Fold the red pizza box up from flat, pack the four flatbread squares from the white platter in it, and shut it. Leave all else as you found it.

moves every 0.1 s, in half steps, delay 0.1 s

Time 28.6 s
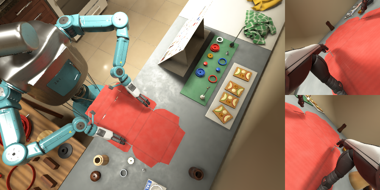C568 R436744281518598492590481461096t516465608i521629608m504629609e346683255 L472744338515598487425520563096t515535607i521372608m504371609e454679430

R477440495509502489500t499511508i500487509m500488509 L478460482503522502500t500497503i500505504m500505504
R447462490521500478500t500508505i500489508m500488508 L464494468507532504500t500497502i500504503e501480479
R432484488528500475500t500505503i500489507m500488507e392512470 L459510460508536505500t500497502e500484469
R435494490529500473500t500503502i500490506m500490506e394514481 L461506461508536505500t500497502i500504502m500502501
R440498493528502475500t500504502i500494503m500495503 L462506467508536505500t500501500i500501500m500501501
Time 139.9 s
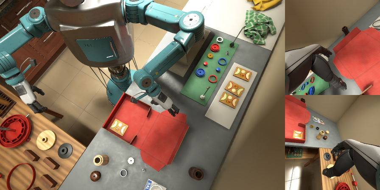C568 R369672314498600504530504405062t515508624i521585625m504585625e303654365 L514696310499600501414499550096t515514622i521392623m504392624e543635378

L603482524498500499500
L604488526
L604490526
L606494524
L607498525
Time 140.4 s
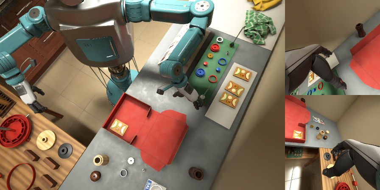C568 R369673314498600504530504405062t515508624i521585625m504585625e303654365 L542692317499600500414499551096t515514622i521392623m504392624e552641398

L606502527
L604502526501502498500
L604500526
L604498526
L607496525498500499500
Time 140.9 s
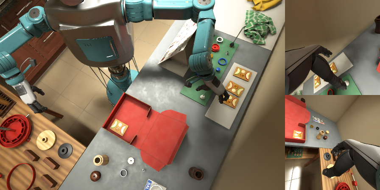C568 R369672314498600504530504405062t515508624i521585625m504585625e303654365 L570692323499600501414499551096t515514622i521392623m504392624e555647410

L607506525
L604524526
L594548524
L578572518
L564586514499502497500
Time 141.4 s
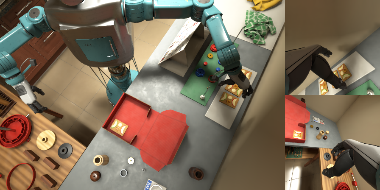C568 R369672314498600504530504405062t515508624i521585625m504585625e303654365 L596698330499600500414499551096t515514622i521392623m504392624e555650413

L558592513
L543596511
L525600506
L509598501
L500590500
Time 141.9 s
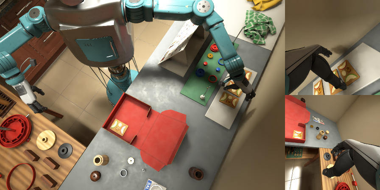C568 R369672314498600504530504405062t515508624i521585625m504585625e303654365 L608723333500600500415500552096t515514622i521392623m504392624e555652405

L496566500
L497530501
L498506499
hold
hold
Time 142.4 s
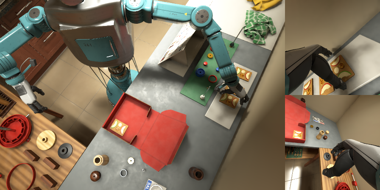C568 R369672314498600504530504405062t515508624i521585625m504585625e303654365 L607734333500600500415500552096t515514622i521392623m504392624e554654402

L500518500
L500536500
L500540500
L498532499
L500518500
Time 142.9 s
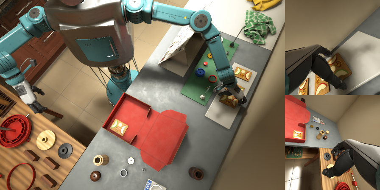C568 R369672314498600504530504405062t515508624i521585625m504585625e303654365 L607742332500600500415500552096t515514622i521392623m504392624e553656398

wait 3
L500502500
hold
hold
Lt500495502i500507502m500505501
Lt500490502i500512502m500510501
Lt500490502i500511501m500511501
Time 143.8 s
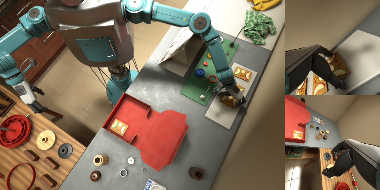C568 R369672314498600504530504405062t515508624i521585625m504585625e303654365 L608742332501600500415501552096t515512623i521396625m504393624e552657397

L499504502t500492501i500505500m500507501
Lt500498501i500499500m500507501
Lm500507501
hold
Lt500495501i500505501m500502501
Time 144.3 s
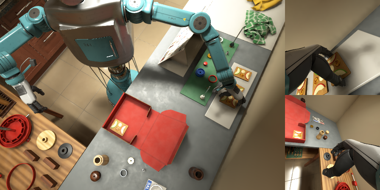C568 R368672314498600504530504405062t515508624i521585625m504585625e303654365 L608742332501600500415501552092t515507624i521400625m504400625e552657397

Lt500490501i500507501
Lm500502500
hold
Lm500503500
hold
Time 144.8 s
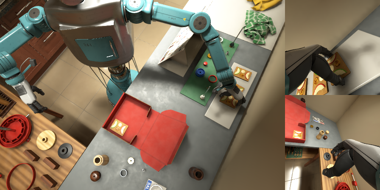C568 R368672314498600504530504405062t515508624i521585625m504585625e303654365 L608742332501600500415501552088t515504624i521402625m504401625e552657397

hold
L497470501t500493501i500506501m500505501
L497436501
L503404499
L502394501
L492390497
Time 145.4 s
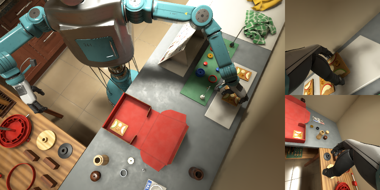C568 R369672314498600504530504405062t515508624i521585625m504585625e303654365 L608728332500600500415500552085t515504624i521404626m504403625e555652406

L479392496
L461396494
L448402493
L433412491
L419424487
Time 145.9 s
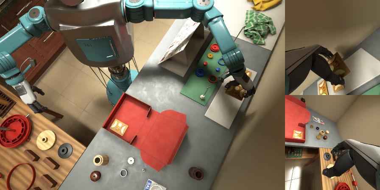C568 R369672314498600504530504405062t515508624i521585625m504585625e303654365 L599700331501600500415501552084t515503624i521404626m504404625e556650415

L404450484501498503500t501493501i500504500
L393476482
L389496482
L389504482502500501500
L390504483
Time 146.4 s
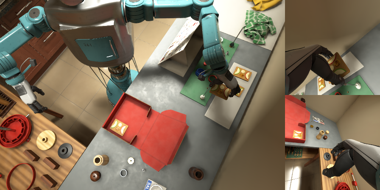C568 R369672314498600504530504405062t515508624i521585625m504585625e303654365 L572691327500600500414500551083t515502625i521405625m504404625e555649413

L390502483
L390500483
L390502483e492484445
L390506483501498503500e487482438
L390512483e483484430
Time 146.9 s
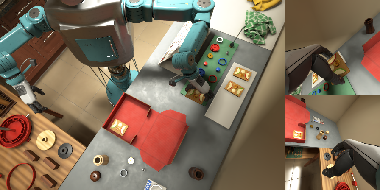C568 R369672314498600504530504405062t515508624i521585625m504585625e303654365 L543692323500600500414500551083t516502625i521405625m504404625e553645400

L392518484e478486427
L393520482e469486421
L395526483
L396534484i499505501m500502500
L399538484
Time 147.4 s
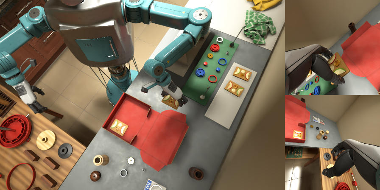C568 R369672314498600504530504405062t515508624i521585625m504585625e303654365 L515697318499600500414499550083t516502625i521405625m504404625e545643379

L399540484502498501500
L399540484e435510419
L398540485e429510425
L399540484e423516430
L398540485e419522437
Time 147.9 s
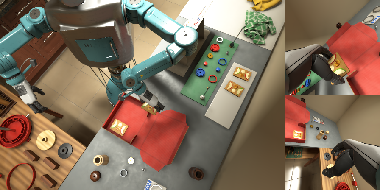C568 R369672313498600504530504405062t515508624i521585625m504585625e303654365 L488708314499600501413499550082t516502625i521405626m504404625e527646359

L398542485e417526443
L396538484499500502500e409530450
L395536483e405528456
L398536485e402530464
L433552491e428534479
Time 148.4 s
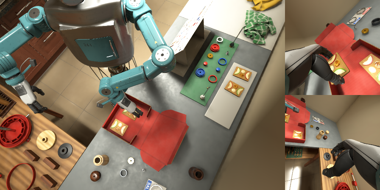C568 R369672314498600504530504405062t515508624i521585625m504585625e303654365 L460718310499600501413498549082t516502625i521405626m504404625e503654346

L470560495
L494542498t499494501i501505501
hold
hold
hold
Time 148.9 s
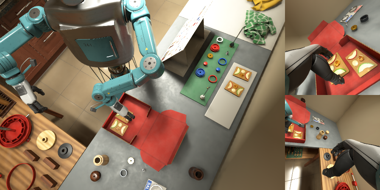C568 R369672314498600504530504405062t515508624i521585625m504585625e303654365 L454728309498600501413498550082t515502625i521406626m504404625e498659345

L503500499500498500500
hold
hold
L501530498
L501558498
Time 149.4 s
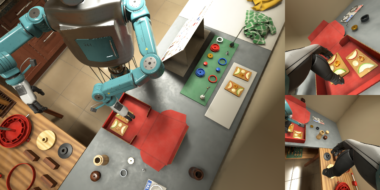C568 R369672314498600504530504405062t515508624i521585625m504585625e303654365 L454728309498600501413498549082t515502625i522406626m504404625e498660345

L493562503t501494500i499504500
L483548508
L487538509
L498532503e492512502
L501518498
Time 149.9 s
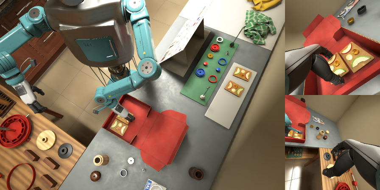C568 R368672314498600504530504405062t515508624i521585625m504585625e303654365 L452742310499600501413498549082t515501624i521405625m504404625e494668346

L501506498
hold
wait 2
Lt500497500i500502500m500501500
Lt500501500i500499500m500499500
hold
